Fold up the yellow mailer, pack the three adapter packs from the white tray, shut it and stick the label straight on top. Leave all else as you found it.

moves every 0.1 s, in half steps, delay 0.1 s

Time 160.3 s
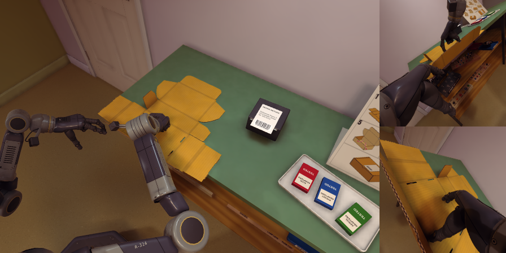C553 R465689382504600502510498599096t515491624i524602625m506603625r490540566l479539560e495658287 L404691381538593496416532456096t515509624i524398626m506398626r490460566l479461560e330705329

Rt504507502m498497502 L528482557500510500500
Rt504506501 L536478560500512500500e469452607
Rt504505501 L544476545498512502500m500499499e486450597
Rt504505501 L549476523497510504500m500498499
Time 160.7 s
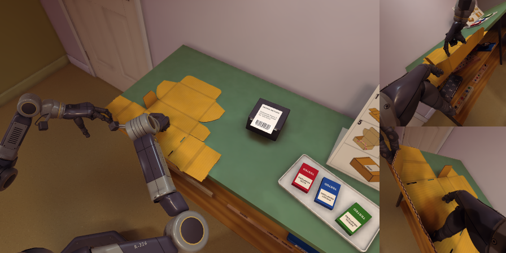C553 R465689382504600502510497599096t515490623i524602625m506602625r490540566l479539560e495658287 L410687391536593493413531463095t515509624i524398626m506399626r490460566l479461560e324698346

L557482500497506506500
L561488482499502506500i500497499
L554496463499500504500
L541504451497498504500i501496498
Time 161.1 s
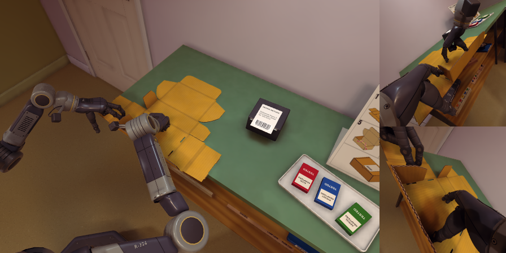C553 R465689382504600503510497599096t515490623i524602625m506602625r490540566l479539560e495658287 L422683390532594490410527466095t515509624i523400626m506397625r490460566l479461560e327691361

L525508449497500504500
Rt503505501m499499501 L515512454499500504500
L506508473
L499500492i501495498
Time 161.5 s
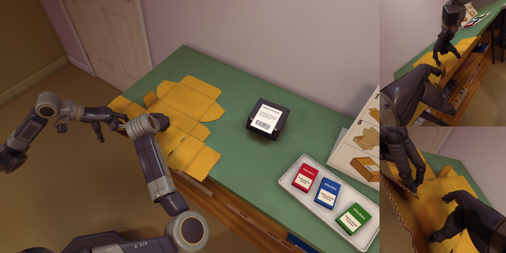C553 R465689382504600502510497599096t515490623i524602625m506602625r490540566l479539560e495658287 L427685380530595489410524465095t515509624i523400626m506397625r490460566l479461560e331692361

L489478507496496497500i501495497
L478454513495492493500i501495497e488484516
L467440518i501495497
R503522496 L463440517i501493496
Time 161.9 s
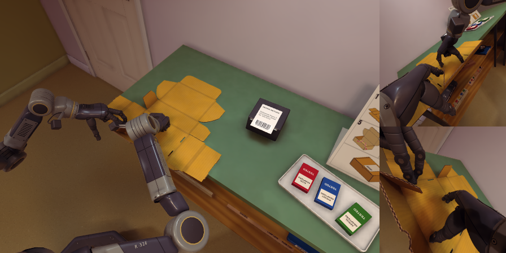C553 R465689382504600502510497599096t515490623i524602625m506602625r490540566l479539560e495658287 L423676382533594488412526461096t515509624i524398626m506397625r490460566l479461560e329689364

R501506494 L482458516499500504500i500497499
R501486494493500503500t502505501e503484505 L510478516501498510500i500499500
R509464493495500505500e508474503 L551484523501498524500i500501500
R524444487496504512500t498499500m500499500e511474495 L585478526503498537500
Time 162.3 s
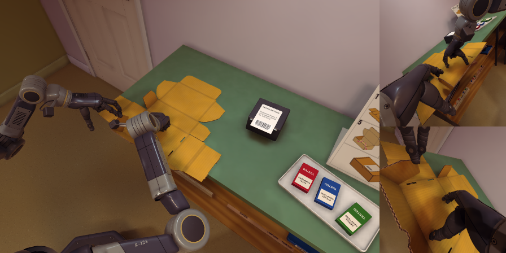C553 R465688382503600500510500599092t518494624i524602625m505601626r490540566l479539560e496657287 L423671386527595488411521460096t515509624i524397625m506397625r490460566l479461560e329683370

R558442474492508529500t498497500m501501499e516484476 L601480516507498533500
R594448463489512549500t498497500e518496462 L600492506510498526500
R617458458492514559500e516504460 L598514494514498518500
R625470457494516560500e510504469 L591532487514498512500
